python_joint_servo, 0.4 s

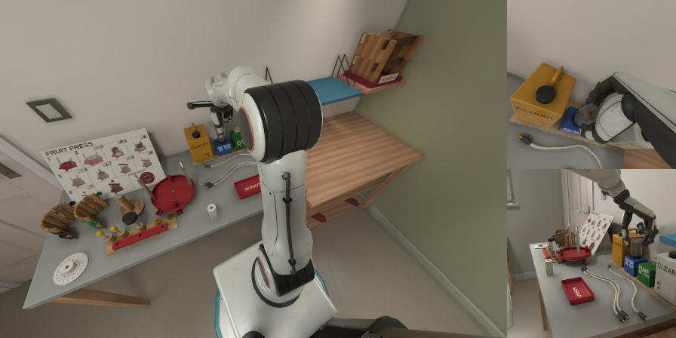R joints 7 13 98 -17 37 4, 706 -72 150, 0 1 -100, 97 -25 -1, 55, tips 22 28 177, 34 104 178, 9 104 178, -14 57 93, -30 57 83. Torso joints 357. Camera 10 119 666, 57 -32 -76, -48 -88 0
arm.servo_j([0.122, 0.231, 1.718, -0.301, 0.650, 0.063])
arm.gripper.move(0.055)
arm.move_thumb(0.022, 0.028, 0.177)
arm.move_index(0.034, 0.104, 0.178)
arm.move_middle(0.009, 0.104, 0.178)
arm.move_ring(-0.014, 0.057, 0.093)
arm.move_little(-0.030, 0.057, 0.083)
torso.move(0.357)

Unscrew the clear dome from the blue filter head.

arm.servo_j([0.004, 0.278, 1.655, -0.820, 0.917, 0.790])
arm.move_thumb(0.022, 0.029, 0.177)
arm.move_ring(-0.014, 0.057, 0.094)
arm.move_little(-0.030, 0.056, 0.083)
